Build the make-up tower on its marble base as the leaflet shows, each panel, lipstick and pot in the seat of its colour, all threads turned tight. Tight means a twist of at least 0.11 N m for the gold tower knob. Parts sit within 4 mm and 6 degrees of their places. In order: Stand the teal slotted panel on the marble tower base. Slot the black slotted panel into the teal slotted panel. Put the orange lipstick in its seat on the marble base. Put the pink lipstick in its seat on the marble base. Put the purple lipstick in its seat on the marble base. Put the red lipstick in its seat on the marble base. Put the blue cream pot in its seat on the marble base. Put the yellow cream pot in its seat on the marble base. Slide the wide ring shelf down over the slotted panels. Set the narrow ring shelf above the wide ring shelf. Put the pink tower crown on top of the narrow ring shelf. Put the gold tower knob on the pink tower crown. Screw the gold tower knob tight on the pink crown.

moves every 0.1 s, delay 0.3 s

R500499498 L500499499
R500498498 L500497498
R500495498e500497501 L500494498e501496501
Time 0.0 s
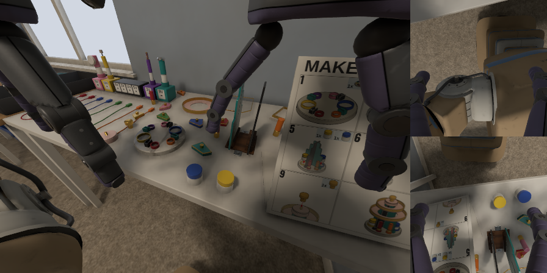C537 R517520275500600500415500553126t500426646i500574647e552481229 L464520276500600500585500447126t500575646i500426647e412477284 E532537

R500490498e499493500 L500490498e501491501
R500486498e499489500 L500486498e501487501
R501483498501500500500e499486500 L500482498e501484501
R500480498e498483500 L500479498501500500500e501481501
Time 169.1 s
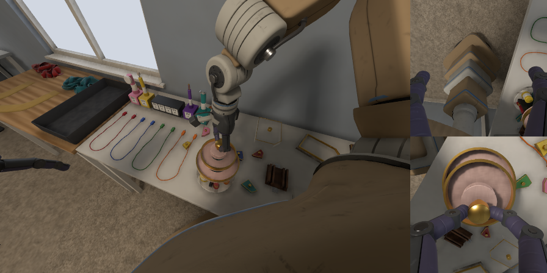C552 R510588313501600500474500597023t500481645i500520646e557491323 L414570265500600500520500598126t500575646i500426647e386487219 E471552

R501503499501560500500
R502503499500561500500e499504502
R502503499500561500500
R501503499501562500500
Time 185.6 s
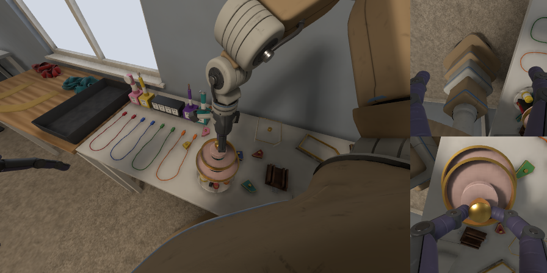C552 R511589313501600500511500599022t500482645i500521645e557492324 L414570265500600500520500598126t500575646i500426647e386487219 E471552

R502504500500559500500e499505503
R502504500500560500500
R503504500501560500500
R503504500501560500500
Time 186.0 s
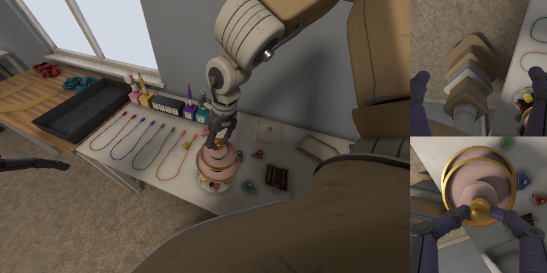C552 R511589313501600500581499559022t500482645i500520645e557492324 L414570265500600500520500598126t500575646i500426647e387487219 E471552

R503504500500560499500e498504503
R503504500500559499500e497503502
R503504499501559499500e498503503
R504504499501559500500e499505503
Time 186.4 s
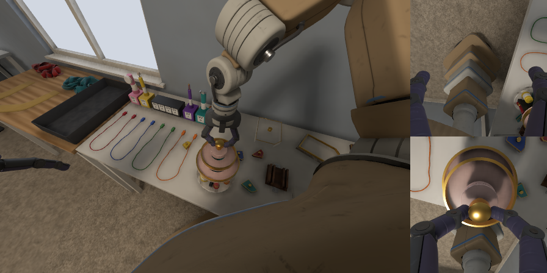C552 R510589314500600500598500478022t500482645i500521645e558494325 L414570265500600500520500598126t500575646i500426647e387487219 E471552

R504504499500559500500e499505503
R503504499500559500500
R503504498500560499500
R503504498500559499500
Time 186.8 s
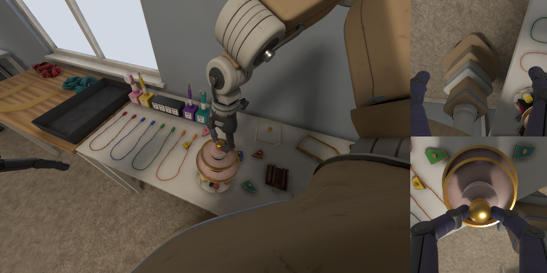C552 R510589314500600501549500413022t500482645i500520645e558494325 L414570265500600500520500598126t500575646i500426647e387487219 E471552

R502504498500559500500e498504502
R502504498500560500500
R502504498500559500500
R501504498500559500500
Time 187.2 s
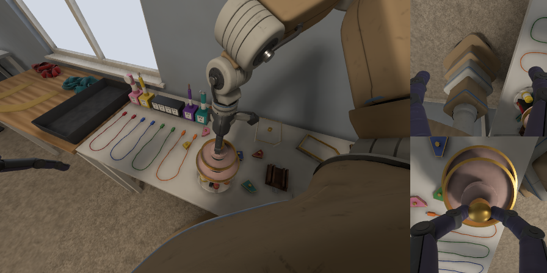C552 R511589314501600500477501403022t500482645i500520645e558495326 L414570265500600500520500598126t500575646i500426647e387487219 E471552

R501504498500559500500e497504503
R501504498500560500500e497503502
R501504498500559500500e497504502
R500504498500560500500
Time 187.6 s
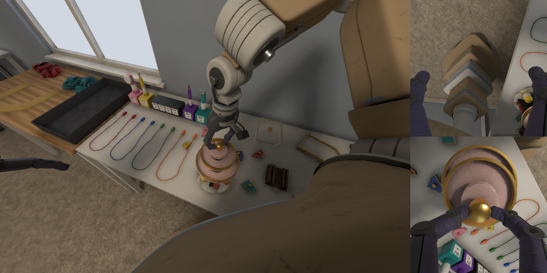C552 R511589314501600500407501462022t500482645i500520645e558496326 L414570265500600500520500598126t500575646i500426647e386487219 E471552

R500504499500556500500
R501504499500536500500
R501504499500515500500
hold
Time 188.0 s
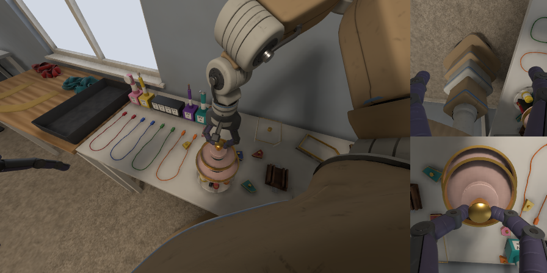C552 R511590314501600500410501543022t500482645i500520645e557496327 L414570265500600500520500598126t500575646i500426647e386487219 E471552

hold
R501502499t500522491i500469486
R501500499t500508498i500488497
R500499499t500499500i500501500
R501498499500496500500t500497500i500503500
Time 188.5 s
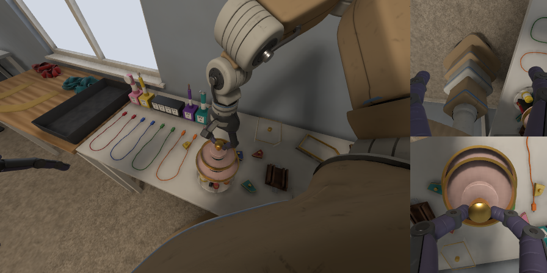C552 R511590314501600500422501562022t500482645i500520645e558497327 L414570265500600500520500598126t500575646i500426647e386487219 E471552

R501498499500477500500t500496499i500505500
R501498499500456500500t500492500i500506501e499497498
R501499499500444500500
R501499499500441500500i500502501
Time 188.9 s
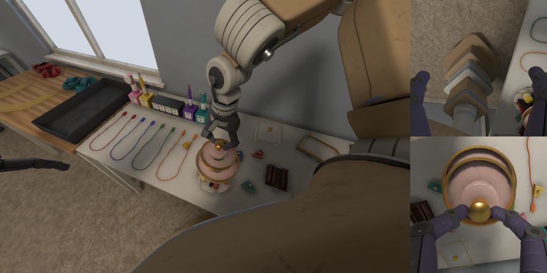C552 R511589313501600500418501558028t500479646i500523646e558497327 L414570265500600500520500598126t500575646i500426647e386487219 E471552

R501499499499441500500t500499500e499498498
R500499499499440500500
R500498499499442500500
R501498499500442500500
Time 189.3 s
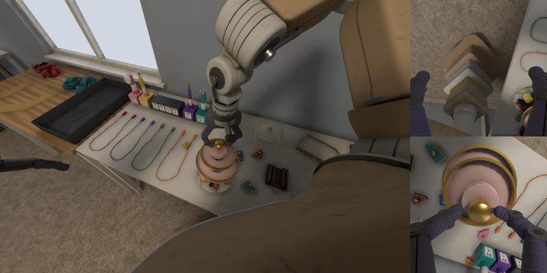C552 R511589313501600500402501482040t500472646i500528647e558496326 L414570265500600500520500598126t500575646i500426647e386487219 E471552

R501499499500441500500e499497498
R501499498500442500500
R500499499500442500500
R500499499499442500500e499499500
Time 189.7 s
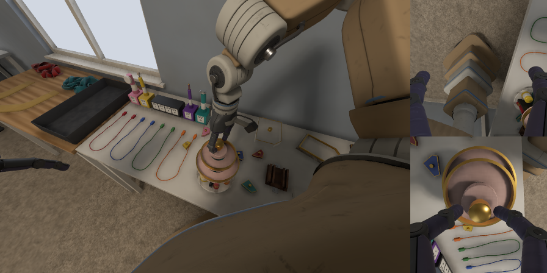C552 R511589313501600500448501415039t500472646i500528647e558495326 L414570265500600500520500598126t500575646i500426647e387487219 E471552

R501499499499442500500
R501499499500441500500
R501499499500441500500e498498498
R501499499500443500500
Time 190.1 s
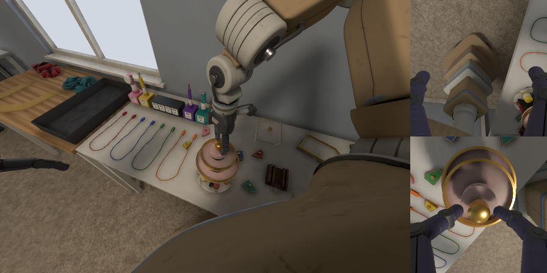C552 R511589313501600500529499404039t500472646i500528647e558494325 L414570265500600500520500598126t500575646i500426647e386487219 E471552

R501499499500443500500
R500499499499442500500e498498499
R500499499499441500500
R501499499500442500500
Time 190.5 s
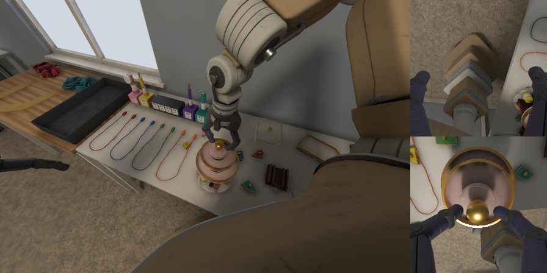C552 R511589313501600500591499458039t500472646i500528647e558493325 L414570265500600500520500598126t500575646i500426647e387487219 E471552

R501499499500441500500
R501499499499441500500e499497498
R501499499499442500500
R501498499500442500500
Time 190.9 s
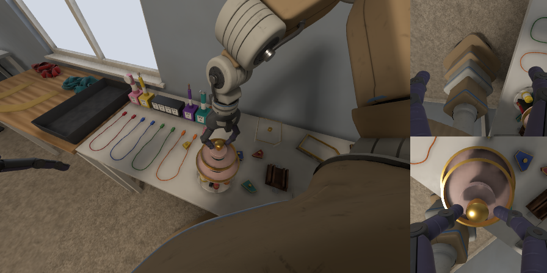C552 R511589313501600500595499530039t500472646i500528647e557493324 L414570265500600500520500598126t500575646i500426647e386487219 E471552

R500498499500441500500
R500499499499441500500e499498499
R500499499499441500500
R501499499499445500500
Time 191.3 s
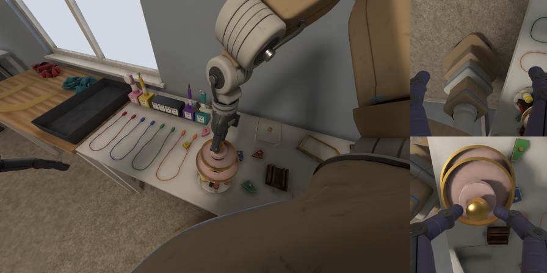C552 R511589313501600500532499595039t500472646i500528647e557492323 L414570265500600500520500598126t500575646i500426647e386487219 E471552

R501499499500464500500
R501499499500487500500
hold
hold
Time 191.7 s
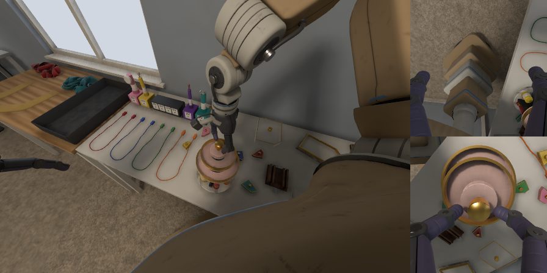C552 R511589313501600500454501589039t500472646i500528647e557491323 L414570265500600500520500598126t500575646i500426647e386487219 E471552

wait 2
Rt500504501i500495500
hold
Rt500505500i500494500
Rt500506500i500494500
Rt500506500i500494500
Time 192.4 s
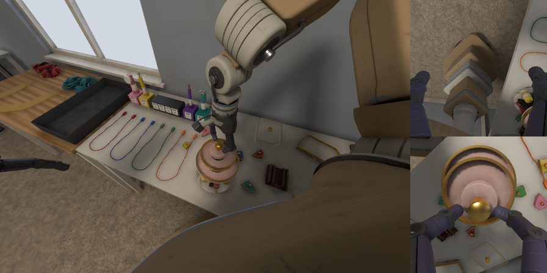C552 R511589313501600500450501587038t500473646i500527647e557491323 L414570265500600500520500598126t500575646i500426647e386487219 E471552

Rt500503500i500498500
Rt500511496i500483494
Rt500521490i500468484
Rt500529484i500458474
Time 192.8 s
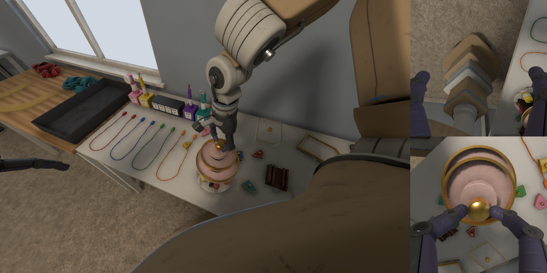C552 R511589313501600500450501587026t500479647i500521647e557491323 L414570265500600500520500598126t500575646i500426647e386487219 E471552

Rt500528485i500459475
R501500499t500528486i500458475
R501504499
R501505499500512500500e497502501
R501504499500535500500e497502501
